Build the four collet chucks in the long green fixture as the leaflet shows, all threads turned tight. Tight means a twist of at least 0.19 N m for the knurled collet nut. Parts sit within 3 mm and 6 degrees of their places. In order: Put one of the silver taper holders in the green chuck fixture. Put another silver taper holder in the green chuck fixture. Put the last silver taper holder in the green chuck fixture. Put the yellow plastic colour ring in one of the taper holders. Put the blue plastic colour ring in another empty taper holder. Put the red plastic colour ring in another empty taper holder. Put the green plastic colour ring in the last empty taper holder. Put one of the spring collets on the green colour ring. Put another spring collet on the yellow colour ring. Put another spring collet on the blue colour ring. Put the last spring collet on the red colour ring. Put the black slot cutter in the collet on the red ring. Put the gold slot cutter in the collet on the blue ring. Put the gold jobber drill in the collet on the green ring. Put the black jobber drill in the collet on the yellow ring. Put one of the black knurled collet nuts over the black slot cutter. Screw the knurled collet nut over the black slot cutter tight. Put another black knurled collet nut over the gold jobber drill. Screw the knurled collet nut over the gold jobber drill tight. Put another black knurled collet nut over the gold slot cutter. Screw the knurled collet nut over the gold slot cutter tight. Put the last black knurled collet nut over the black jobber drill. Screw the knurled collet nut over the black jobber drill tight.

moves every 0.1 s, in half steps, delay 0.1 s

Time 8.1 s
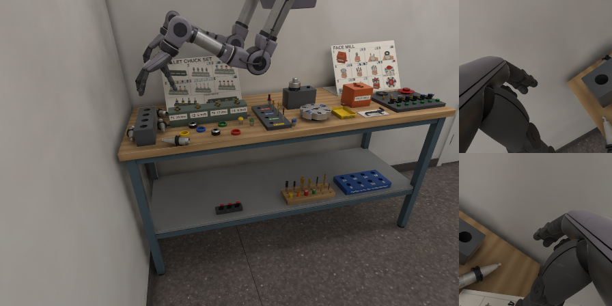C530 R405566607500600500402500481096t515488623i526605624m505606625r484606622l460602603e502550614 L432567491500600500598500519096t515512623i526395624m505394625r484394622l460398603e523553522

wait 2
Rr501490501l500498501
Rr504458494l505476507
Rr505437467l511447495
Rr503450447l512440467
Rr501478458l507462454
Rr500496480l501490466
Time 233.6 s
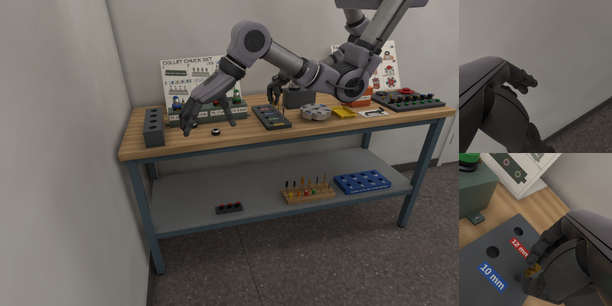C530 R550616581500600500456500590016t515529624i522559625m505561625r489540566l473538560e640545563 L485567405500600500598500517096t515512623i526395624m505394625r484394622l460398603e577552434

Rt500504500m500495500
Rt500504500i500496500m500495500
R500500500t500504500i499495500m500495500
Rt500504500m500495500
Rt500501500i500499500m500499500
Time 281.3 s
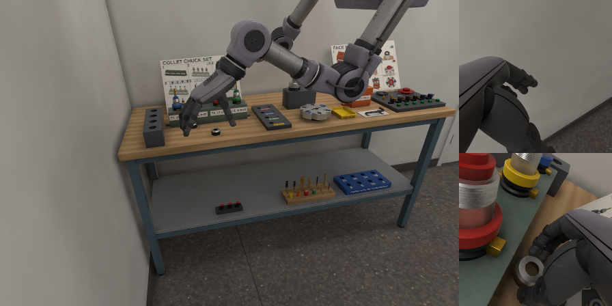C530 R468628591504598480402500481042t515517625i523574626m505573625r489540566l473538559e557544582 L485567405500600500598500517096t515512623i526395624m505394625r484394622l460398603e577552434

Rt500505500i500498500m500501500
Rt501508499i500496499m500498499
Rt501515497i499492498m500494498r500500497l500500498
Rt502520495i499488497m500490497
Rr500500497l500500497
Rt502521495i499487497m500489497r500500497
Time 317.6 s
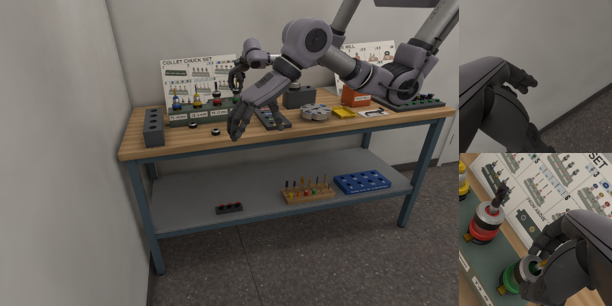C530 R504596580500600500440500580037t515522624i523574625m505573625r488542556l472539552e601555558 L513567396500600500599500517096t515512623i526395624m505394625r484394622l460398603e605552425

R503500503500402500500t499500500i500501500m500501500
R501498502500396500500t500498500i500502500m500503500
R500498500498396501500t500493500i501506500m500506500r500500503l500500502
R502498499498398501500t500490500i501509500m500509500r500499505l500499504
R501498502498396501500t500488500i501511500m500511500r500500507l500499505
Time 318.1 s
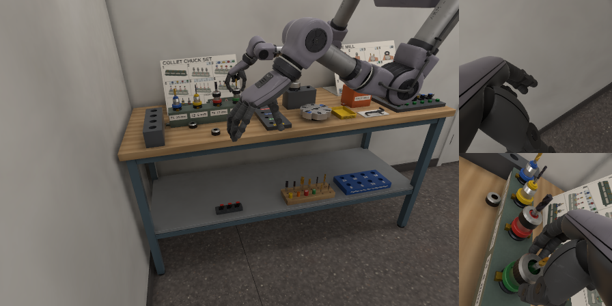C530 R504597580501600501400501505044t515518624i523577625m505577625r488541557l473539552e609548579 L513567396500600500599500517096t515512623i526395624m505394625r484394622l460398603e605552425

R499498503497396499500t500490500i501508500m500509500r500499506l500499505
R498496501497394499500i500504500m500504500r500500504
R498496501496394499500m500501500r500500503l500500502
R498498501496394499500
R497498497497402499500
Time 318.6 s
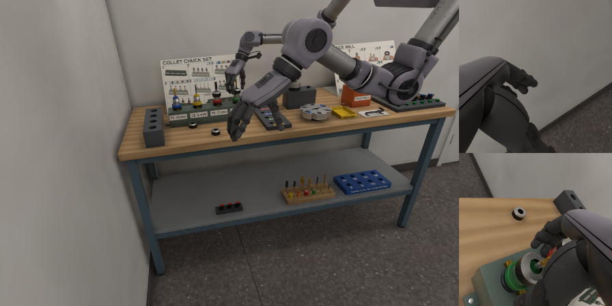C530 R504597581501600502440502420068t515505624i524588625m505588625r489540565l473538559e595537589 L513567396500600500599500517096t515512623i526395624m505394625r484394622l460398603e605552425

R498500475497434499500
R502504457
R516508456
R524504462
R514500463t501504500
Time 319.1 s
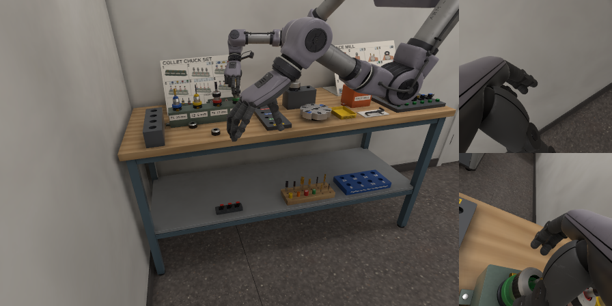C530 R505597574501600501484501401071t514502624i524588625m505588625r489540566l473538559e582537580 L513567396500600500599500517096t515512623i526395624m505394625r484394622l460398603e605552425

R499500462t501506500
R476500468t500508501
R457498479t497508501
R448498497t494508501
R449498518t490505500
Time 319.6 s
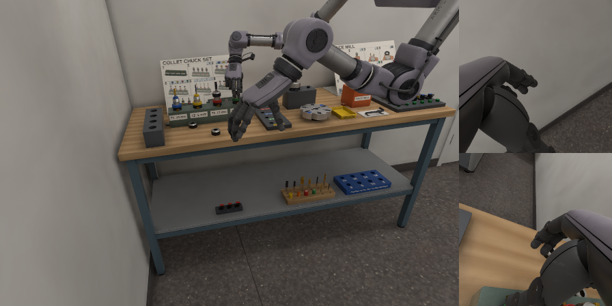C530 R504598566502600500483501401069t526505624i524588625m505588625r489540566l473538559e581539575 L514567396500600500599500517096t515512623i526395624m505394625r484394622l460398603e605552425

R464496536t487496500
R493498545501496502500t488489499
R525502540t492485499
R544502527t497482499
R551504505t501484499
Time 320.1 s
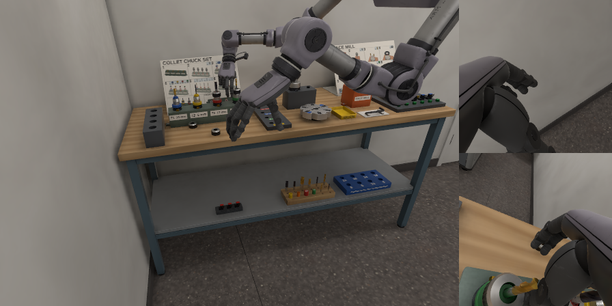C530 R498597572500600500484500401058t507515624i524588625m505588625r489540566l473538559e574535575 L513567396500600500599500517096t515512623i526395624m505394625r484394622l460398603e605552425

R550504484t509491500
R530504466t512499501
R509502461t511504501
R496500472t506507501
Rt502509501
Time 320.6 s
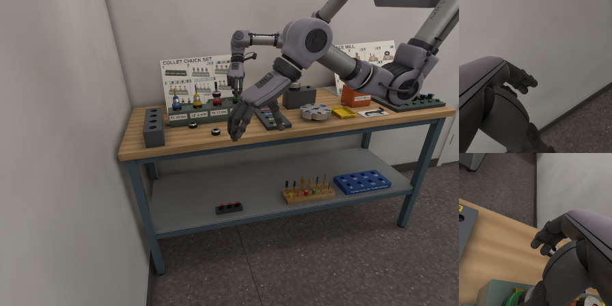C530 R507598568501600501484501401077t517497623i524588625m505588625r489540566l473538559e586540578 L513567396500600500599500517096t515512623i526395624m505394625r484394622l460398603e605552425

Rt499508501
R497498499t498507501
Rt497507500
R495500498
R480500497t496503500
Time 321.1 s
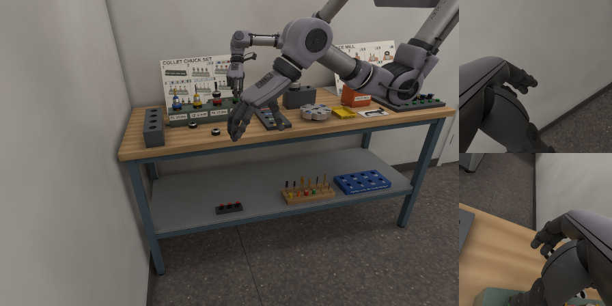C530 R507598567501600500484500401068t518506624i524588625m505588625r489540566l473538559e586540578 L513567396500600500599500517096t515512623i526395624m505394625r484394622l460398603e605552425

R459500493t495502500
R450498503t493500500
R450498520t490496500
R471500538t489490500
R499500545t492486500
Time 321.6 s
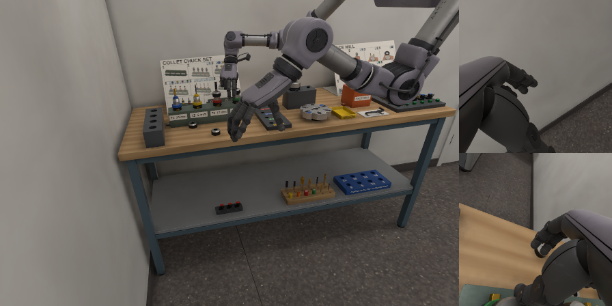C530 R498598566500600500484500401056t517517624i524588625m505588625r489540566l473538559e575536572 L513567396500600500599500517096t515512623i526395624m505394625r484394622l460398603e606552425

R526502537t496485499
R542502523t501487499
R549504501t505491499
R546504481t508497500
R526502467t509502501
